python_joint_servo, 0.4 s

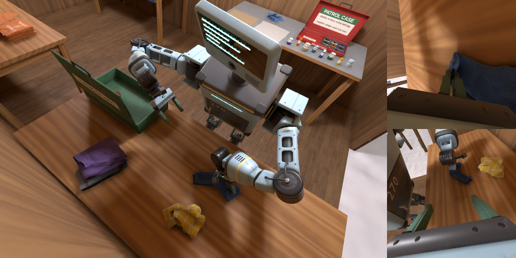R joints 116 82 -79 139 129 -56 -40, 326 -180 248, -1 77 -64, 100 -1 -3, 91. L joints 118 26 -123 125 -112 107 87, 378 244 31, 20 67 -72, -21 -69 -70, 7. Torso joints 407. Base. Camera 785 160 941, -53 -26 -81, -57 81 11
right.servo_j([2.017, 1.439, -1.381, 2.425, 2.243, -0.976, -0.695])
right.gripper.move(0.091)
left.servo_j([2.052, 0.454, -2.147, 2.190, -1.952, 1.875, 1.516])
left.gripper.move(0.007)
torso.move(0.407)
base.move(0.000, 0.000, 0.000)

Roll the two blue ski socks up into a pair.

left.servo_j([2.092, 0.576, -2.105, 2.243, -1.948, 1.778, 1.423])
left.gripper.move(0.031)
